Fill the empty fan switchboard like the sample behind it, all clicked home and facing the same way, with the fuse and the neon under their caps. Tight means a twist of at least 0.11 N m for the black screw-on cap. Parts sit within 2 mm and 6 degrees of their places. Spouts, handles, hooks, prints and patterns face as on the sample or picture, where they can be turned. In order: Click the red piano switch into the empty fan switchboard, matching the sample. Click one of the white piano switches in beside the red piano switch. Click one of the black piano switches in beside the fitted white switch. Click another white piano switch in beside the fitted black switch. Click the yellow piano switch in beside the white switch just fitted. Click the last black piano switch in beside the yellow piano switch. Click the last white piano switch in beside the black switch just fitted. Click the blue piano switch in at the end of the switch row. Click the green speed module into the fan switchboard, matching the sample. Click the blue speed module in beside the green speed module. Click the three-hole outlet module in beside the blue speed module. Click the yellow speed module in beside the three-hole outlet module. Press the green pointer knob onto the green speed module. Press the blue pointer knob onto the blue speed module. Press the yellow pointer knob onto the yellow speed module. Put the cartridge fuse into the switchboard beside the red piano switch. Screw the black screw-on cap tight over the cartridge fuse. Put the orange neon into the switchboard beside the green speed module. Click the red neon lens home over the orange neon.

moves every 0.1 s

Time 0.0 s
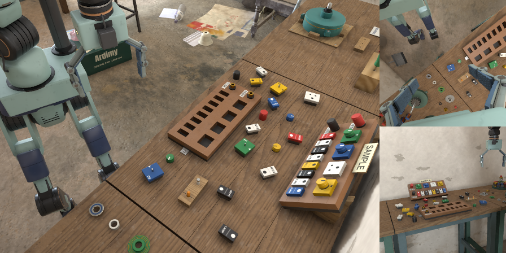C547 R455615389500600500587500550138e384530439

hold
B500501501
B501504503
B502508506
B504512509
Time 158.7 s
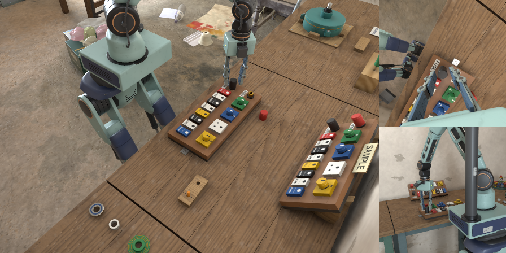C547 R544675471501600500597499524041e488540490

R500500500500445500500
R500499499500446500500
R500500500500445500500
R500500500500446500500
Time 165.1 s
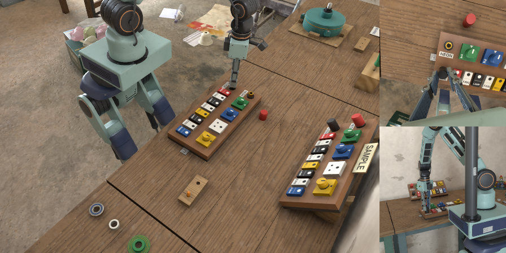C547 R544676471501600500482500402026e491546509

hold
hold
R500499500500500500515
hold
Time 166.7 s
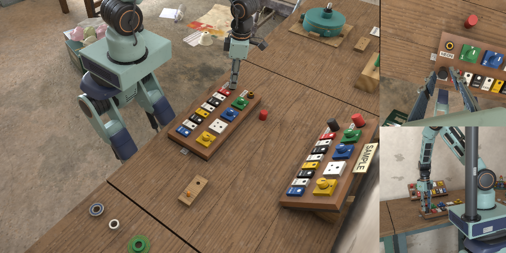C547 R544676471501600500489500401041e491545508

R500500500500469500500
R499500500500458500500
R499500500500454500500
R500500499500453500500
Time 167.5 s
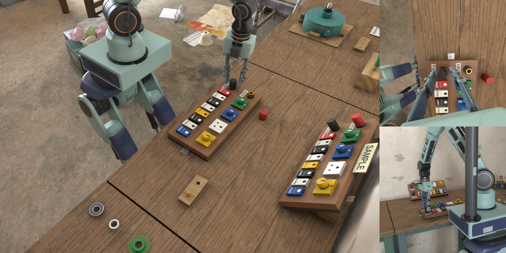C547 R544676471501600500595499468041e490541495

R499500500500451500500e498498490
R500500500500455500500
R500500500500464500500
R500499500500477500474
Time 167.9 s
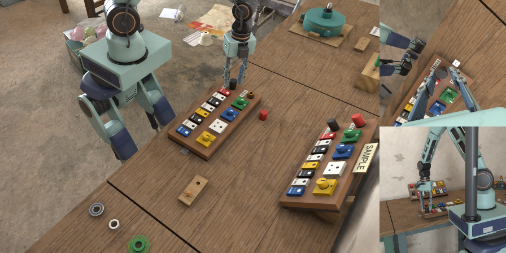C547 R544676471501600500596499527041e489540491

R500500500500488500500
hold
hold
hold
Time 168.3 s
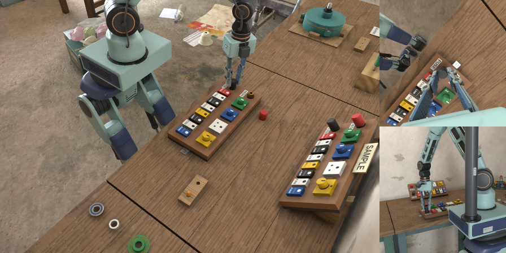C547 R544676471501600500594499533027e489540490

hold
R500500500500502500500
R500500500500509500500
R500500500500518500500
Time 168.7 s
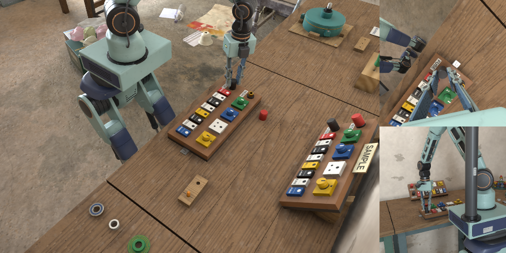C547 R544676471501600500597499526026e489540490

R500500501500531500500
R500500500500543500500
R500500500500549500500
R500500500500550500500
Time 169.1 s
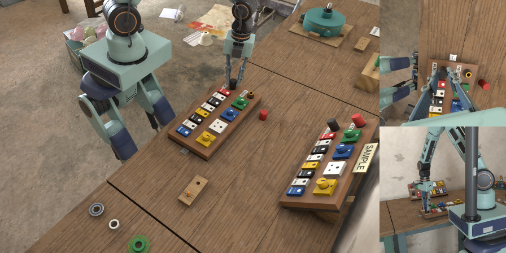C547 R544676471500600500594500466027e489541495

R500500500500550500500
R500500499500551500500
R500500500500550500500
R501500500500549500500
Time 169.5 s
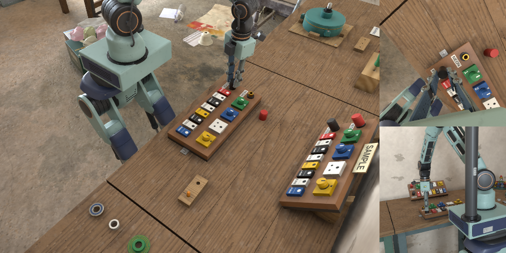C547 R544676471500600500547500412027e490543501

R500500500499550500500e503508521
R500501500499547500500
R500501500500537500500
R500501499500526500500
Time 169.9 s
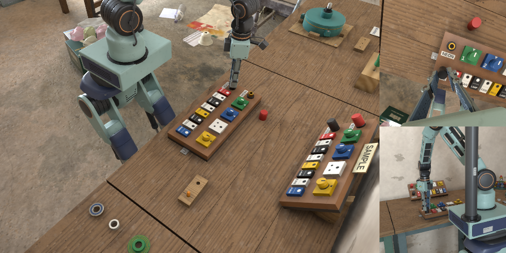C547 R544676471500600500489500401027e491545508

R500501500500514500500
hold
hold
R500500500500500500515
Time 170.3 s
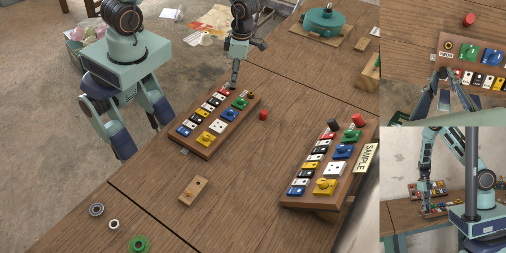C547 R544676471501600500481500402026e492546509

hold
hold
hold
hold
hold
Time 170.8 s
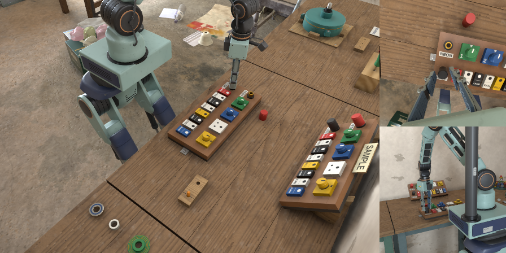C547 R544676471501600500481500402042e492546509

R500500500500492500500
R500500500500482500500
R500500500500469500500
R500500500500458500500
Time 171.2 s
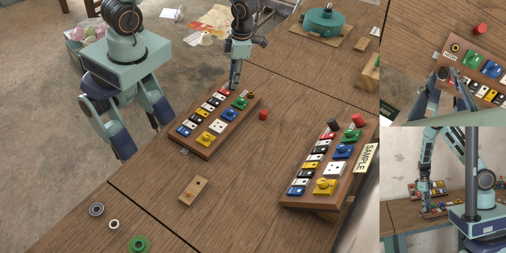C547 R544676471500600500515500401041e491545506

R500500500500453500500
R500500500500452500500
R500500500500452500500
R500500500500451500500
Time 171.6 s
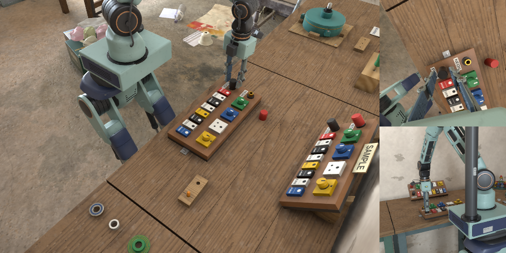C547 R544676471500600500577500436041e490542499

R500500499500451500500
R500500500500451500500
R500500500500452500500
R500500500500455500500
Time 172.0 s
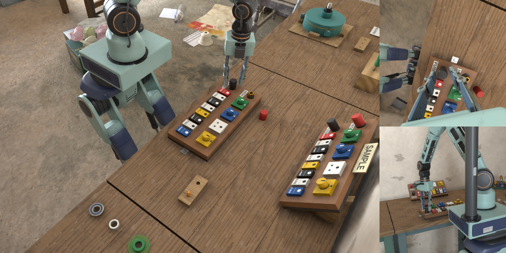C547 R544676471501600499600499503041e489540492

R500500500500464500500
R499500500501476500474
R500500500501488500500e500500500
hold
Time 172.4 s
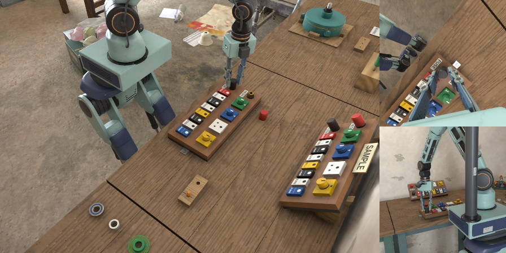C547 R544676471501600500594499533027e489540489

R500500501
hold
hold
R500500501500502500500
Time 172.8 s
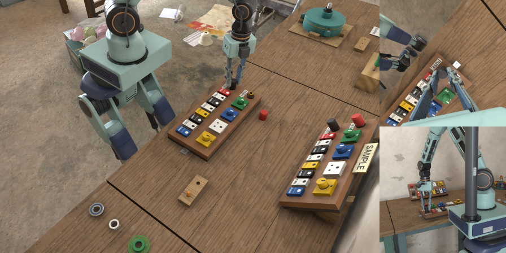C547 R544676471501600500594499533026e489540490

R500500500500508500500
R500500500500518500500
R500500500500531500500
R500500500500543500500
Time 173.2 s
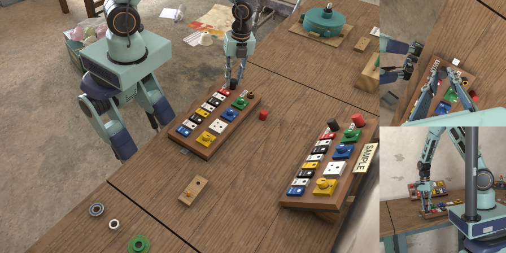C547 R544676471501600500600499501027e489540492

R500500500500550500500
R500500500500551500500
R500500500500550500500
R500500499500550500500
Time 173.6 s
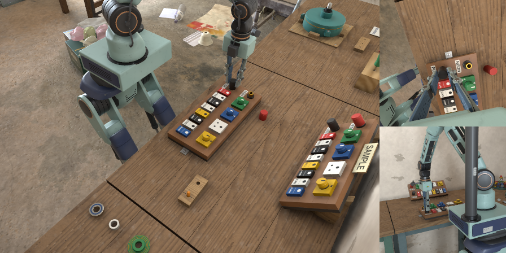C547 R544676471501600500575499434027e490542498

R500500500500550500500
R501500500500550500500
R500500500500550500500
R500501500500547500500
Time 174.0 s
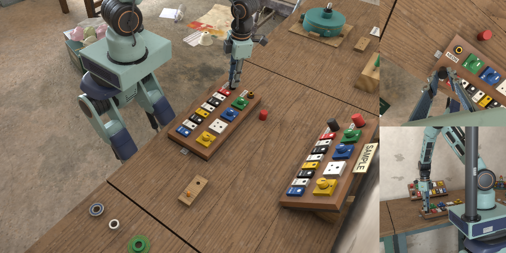C547 R544676471501600500514500401027e491544504

R500501500500537500500
R500501500500526500500
R500500500499514500500
hold
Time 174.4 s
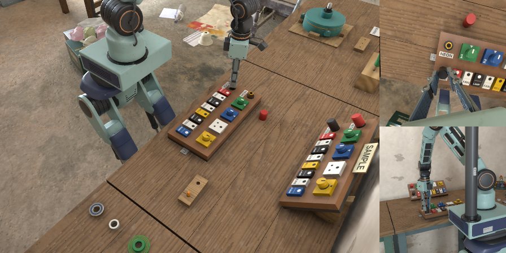C547 R544676471501600500482500402026e491546508

hold
R500500500500501500515
hold
hold
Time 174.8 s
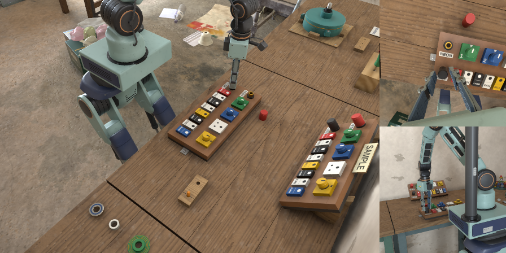C547 R544676471501600500481500402042e491546509

hold
hold
hold
R499488497500499500500e494496501
R497475493500498500500
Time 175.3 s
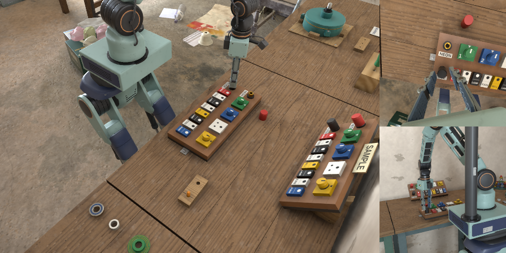C547 R544672470501600499482500402041e490545509

R492469481500495500500
R488472465500491501500
R483482452500488501500
R480491445500486500500
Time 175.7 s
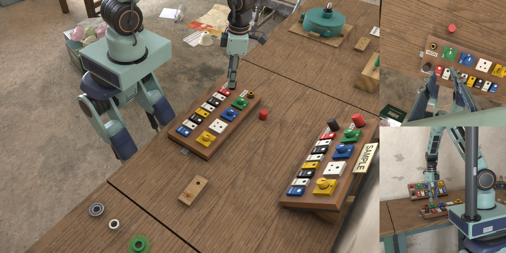C547 R538662454501600500496500400041e484539501

R479497441500485500500
R479499440500484501500
R479500441499484501500
R479500442499485500484
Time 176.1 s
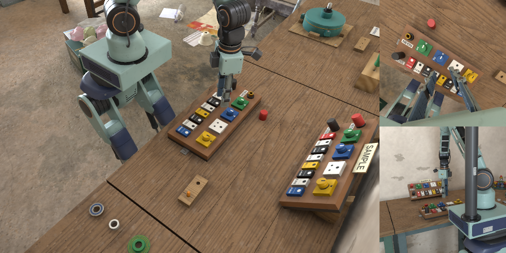C547 R528662428500600500520500402041e487538487

R479500442499485500500
R479501441499484500500
R479501441499484500500
R479500441500485500500
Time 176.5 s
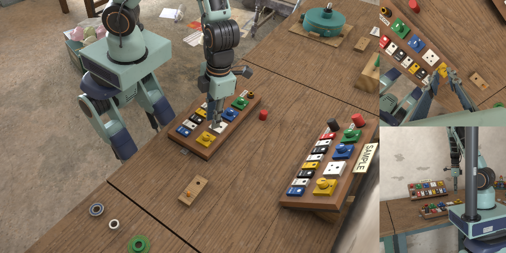C547 R519662403500600500542500409026e491541472

R479499442500485500500
R479500442499485500500
R479502441499485500500e506517461
R479506441499484500500e505521458
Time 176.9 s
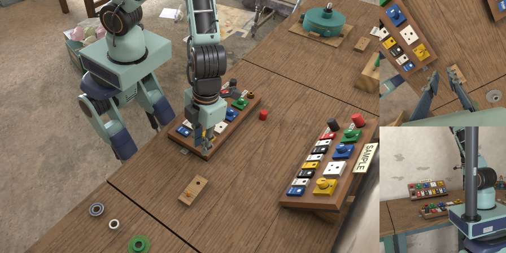C547 R509662377500600500561500421025e494547454

R480519443499485500500e504525454
R481530447499486499500e503529453
R486531460499490499500e501526463
R491523474499493500500
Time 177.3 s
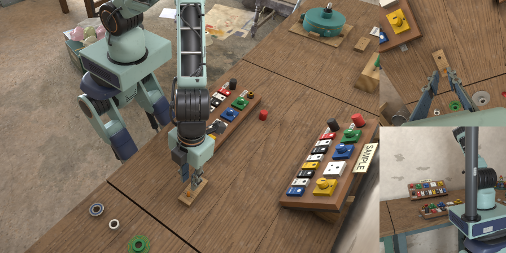C547 R502674358500600501574500433025e495559435

R496512488
hold
hold
hold
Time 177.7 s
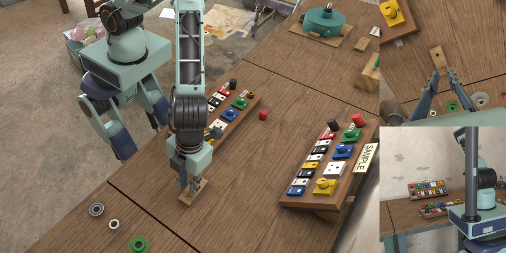C547 R501675356500600500576500435025e495562432

hold
hold
R500505500
R501511500
R501514501
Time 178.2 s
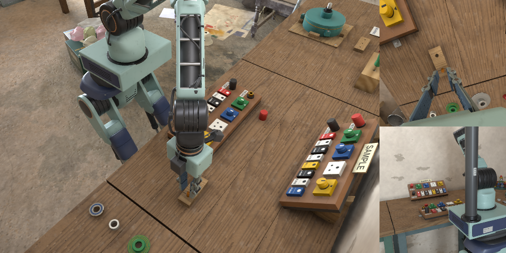C547 R502678356500600500576500435025e496563431

R500514500499499499500
R499510500
R499506500500500500500
hold
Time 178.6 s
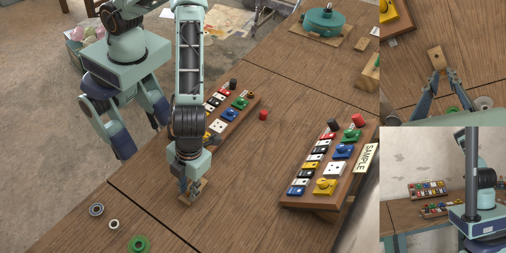C547 R501682356500600499576499435025e496564430

R501501500
R501500500500500500482
hold
hold
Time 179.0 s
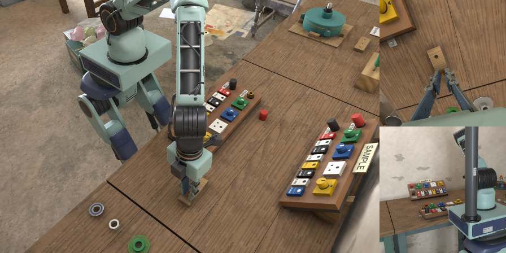C547 R502682356500600499576499435009e496565430

hold
hold
hold
R499500500500500500497
hold
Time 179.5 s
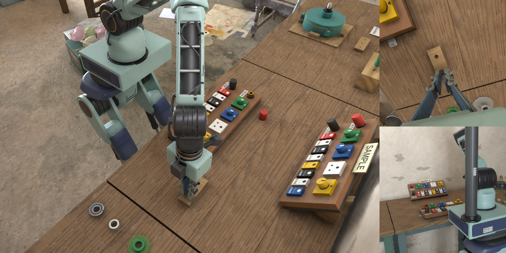C547 R501682356500600499576499435009e496565430

R500500500
hold
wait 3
R501487501
R502473505
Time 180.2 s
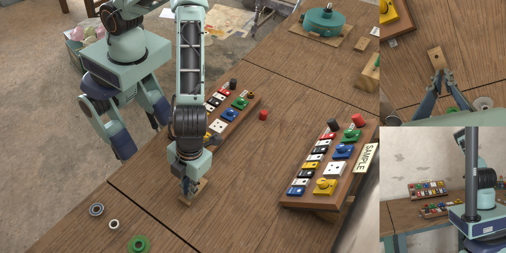C547 R502681356500600499576499435008e496564431

R507466514
R513468525
R522477537500499500500
R526488547
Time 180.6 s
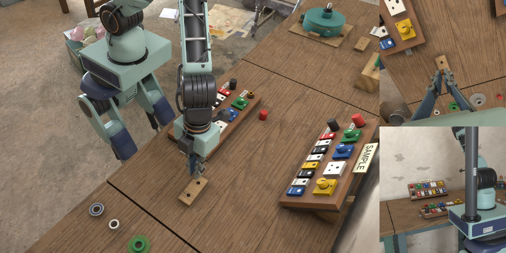C547 R507667366501600499576499435008e495554442

R528496552
R529499552
R529500552501499500500
R529500552e503491533
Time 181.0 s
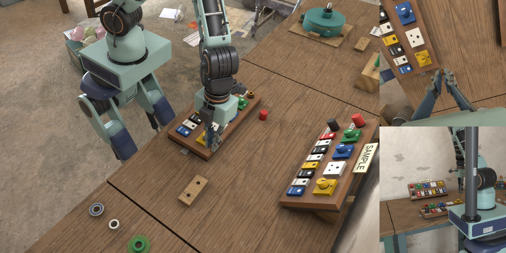C547 R520667388501600499577498436008e495547458

R529500552501499500500
R529501552
R529501552
R529500553500499500500
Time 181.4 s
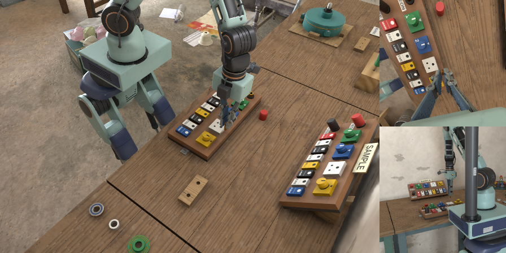C547 R533667411501600499577499437008e495544471

R529500552
R529500553501499500500
R529500552501499500500
R529500552501499500500
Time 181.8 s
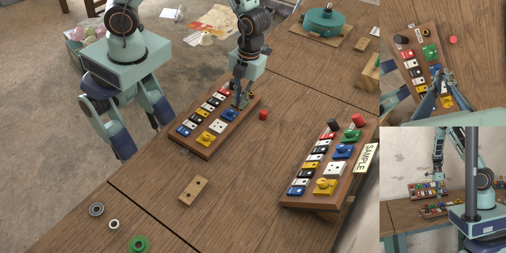C547 R546667434501600499578499438008e495543483

R528500551
R528500549501499500500
R523501542
R517503531
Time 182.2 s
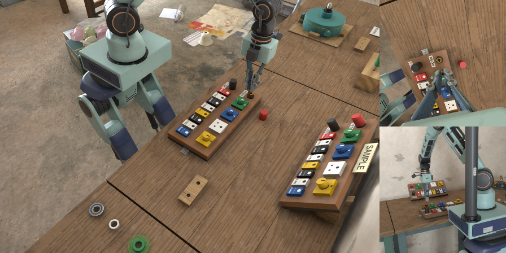C547 R557667454500600499579499439008e497545492

R510506518
R504509507
R501506502
R500502500
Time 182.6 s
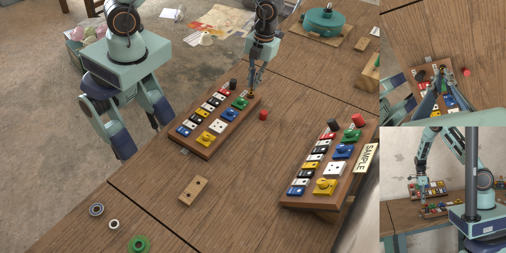C547 R560670459500600500579500439008e499547494

hold
hold
R500502500
R500504500
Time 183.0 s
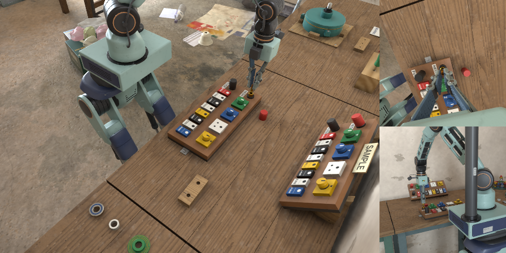C547 R560670459501600500579500439008e499547494

R500506500
R500506499
R500506500
R500505500
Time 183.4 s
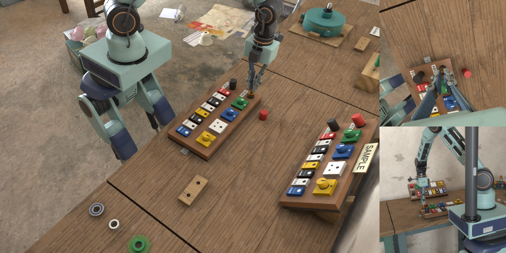C547 R560673459500600500579500439008e500548493

R500503500
R500501500e501501504
hold
hold
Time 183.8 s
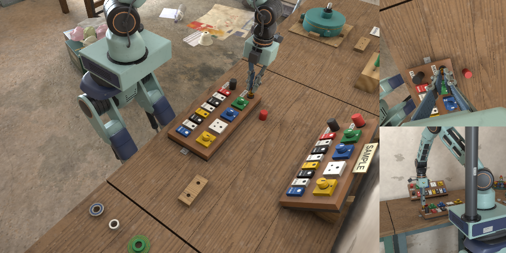C547 R560673459501600500579499439008e501548494

R500504500
R500507500
R500508500
R500506500
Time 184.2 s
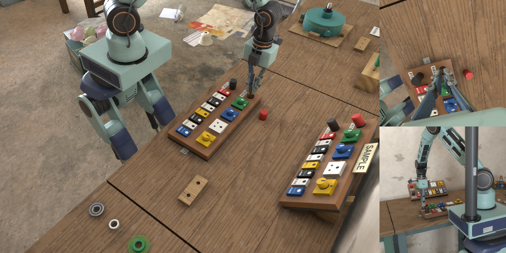C547 R560676459501600500579500439008e502549494

hold
hold
R500500500500500500517
hold
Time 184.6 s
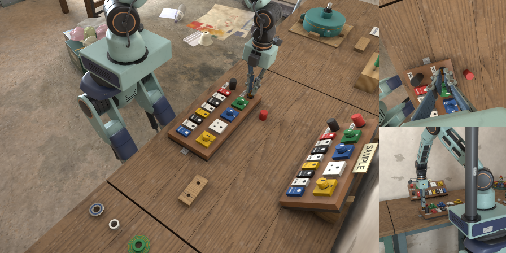C547 R560676459501600500579499439010e503550494

hold
hold
R500499500
R501491498
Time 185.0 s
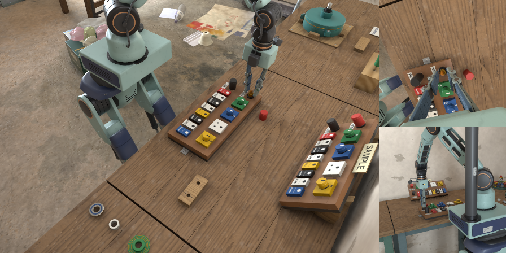C547 R560676459500600500579500439026e502550494

R503482495
R507480484
R511486473500500500516
R517500462
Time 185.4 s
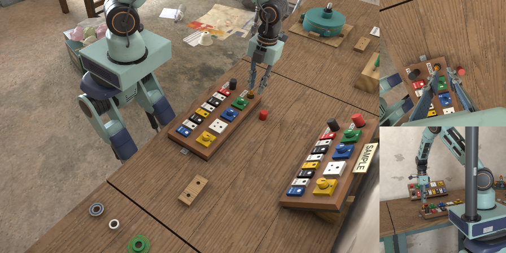C547 R563669453501600500579499439027e502549491

R519513459
R515519467
R509518479
R504511491
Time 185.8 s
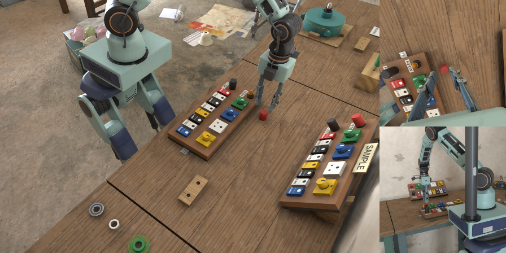C547 R569676439500600500579500439042e511557484

hold
hold
hold
R500506499499499500500
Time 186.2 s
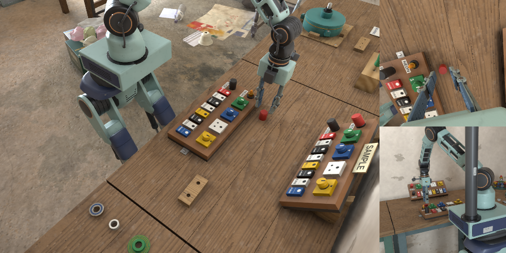C547 R569676438501600500579499439042e512557483

R500513499
R500517500
R501515500
R500511501
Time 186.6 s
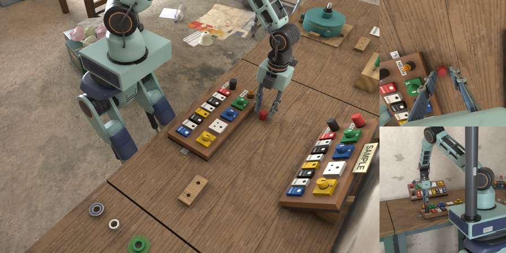C547 R569683438500600499580499440042e514560483

R500507501
R500503500
hold
hold
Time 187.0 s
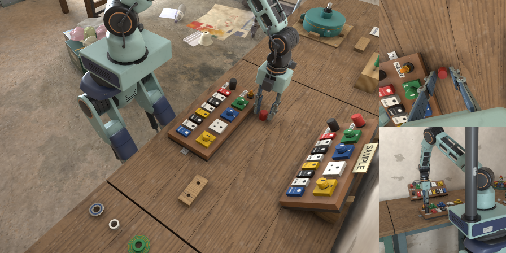C547 R569684438500600499580499440042e515561483

R500500500500500500474
hold
hold
hold
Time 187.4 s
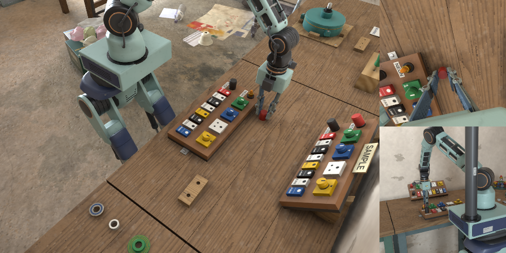C547 R569684438500600499580499440026e515561483

hold
hold
hold
hold
R500485500
